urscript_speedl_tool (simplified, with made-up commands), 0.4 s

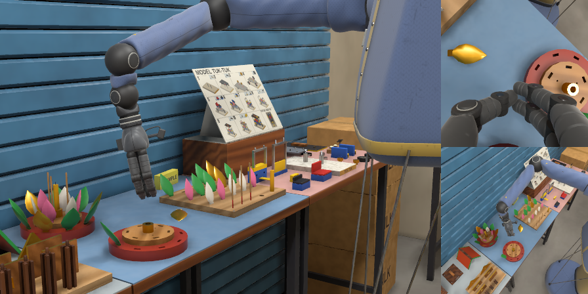R -204 410 1539, 21 97 -9, 4 -10 -99, 0, tips 0 -7 176, 15 7 178, -15 7 178. Base. Camera 503, 0 19 98, 100 1 0

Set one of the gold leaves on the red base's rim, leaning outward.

speedl(in_tool([0.077, -0.131, 0.047, -0.01, -0.21, 1.68]), a=5)
rq_move(255)
set_thumb([0.000, 0.000, 0.000])
set_index([0.000, 0.000, 0.000])
set_middle([0.000, 0.000, 0.000])
set_base([0.000, 0.000, 0.000])
